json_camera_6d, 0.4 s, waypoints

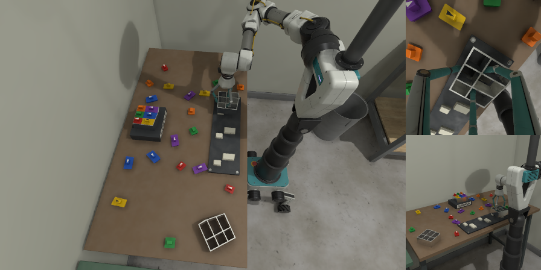R 122 -191 1288, 0 50 86, 100 8 -5, 55, tips 0 -40 199, 27 15 199, -27 14 199. Base. Camera 1946, 0 -50 -86
{"arm": {"position": [0.122, -0.191, 1.288], "rotation": [0.096, -0.860, 0.501, 0.995, 0.081, -0.052], "gripper": 0.055, "thumb": [0.000, -0.040, 0.199], "index": [0.027, 0.015, 0.199], "middle": [-0.027, 0.014, 0.199]}, "base": [0.000, 0.000, 0.000]}

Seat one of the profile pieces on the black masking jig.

{"arm": {"position": [0.121, -0.189, 1.291], "rotation": [0.088, -0.860, 0.503, 0.996, 0.078, -0.042], "gripper": 0.040, "thumb": [0.000, -0.014, 0.193], "index": [0.013, -0.006, 0.192], "middle": [-0.015, -0.005, 0.194]}, "base": [0.000, 0.000, 0.000]}
